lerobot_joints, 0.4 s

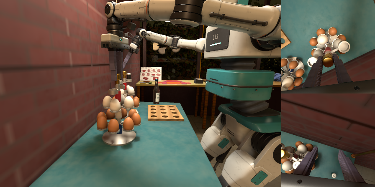R joints 108 59 -97 90 -95 73 29, 612 -360 313, 50 2 -87, 5 -100 0, 59. L joints 98 7 -84 49 -88 100 -163, 587 73 277, 0 0 -100, 44 90 0, 30. Torso joints 292. Base. Camera 483 698 339, 1 -98 -21, -100 0 -1
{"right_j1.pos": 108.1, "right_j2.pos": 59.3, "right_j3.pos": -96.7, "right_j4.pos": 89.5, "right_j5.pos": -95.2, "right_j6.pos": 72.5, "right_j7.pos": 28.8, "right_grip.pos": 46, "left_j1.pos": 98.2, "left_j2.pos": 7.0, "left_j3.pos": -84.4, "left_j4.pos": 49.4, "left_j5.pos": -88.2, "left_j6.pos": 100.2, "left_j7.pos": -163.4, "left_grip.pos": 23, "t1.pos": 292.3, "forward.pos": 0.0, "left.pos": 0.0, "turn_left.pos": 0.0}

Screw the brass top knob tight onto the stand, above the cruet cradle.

{"right_j1.pos": 108.1, "right_j2.pos": 59.3, "right_j3.pos": -96.7, "right_j4.pos": 89.5, "right_j5.pos": -95.2, "right_j6.pos": 72.5, "right_j7.pos": 28.8, "right_grip.pos": 46, "left_j1.pos": 98.2, "left_j2.pos": 6.6, "left_j3.pos": -84.4, "left_j4.pos": 48.6, "left_j5.pos": -88.0, "left_j6.pos": 100.6, "left_j7.pos": -163.8, "left_grip.pos": 34, "t1.pos": 292.3, "forward.pos": -0.1, "left.pos": 0.0, "turn_left.pos": 0.0}
